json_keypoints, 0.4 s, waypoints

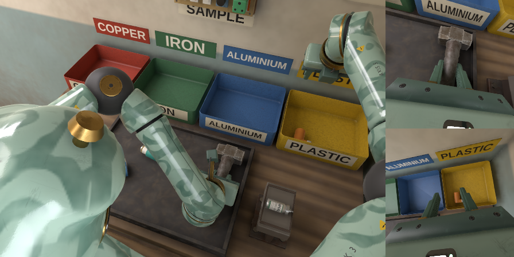R 733 -222 247, 51 8 -86, 17 -99 1, 49. L 483 -79 27, 74 6 -67, 9 -100 0, 30. Base. Camera 86 -189 711, 58 29 -76, 45 -89 0
{"right": {"points": [672.1, -231.4, 349.4, 727.4, -187.9, 246.3, 739.1, -255.5, 246.9]}, "left": {"points": [393.9, -86.9, 107.3, 485.2, -103.8, 27.4, 481.0, -54.5, 27.4]}, "base": [0.0, 0.0, 0.000]}

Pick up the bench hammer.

{"right": {"points": [672.9, -231.7, 349.5, 727.3, -188.1, 246.0, 739.1, -255.8, 246.5]}, "left": {"points": [392.7, -88.4, 129.5, 483.0, -90.5, 49.9, 481.2, -70.4, 49.8]}, "base": [0.3, -0.4, 0.000]}
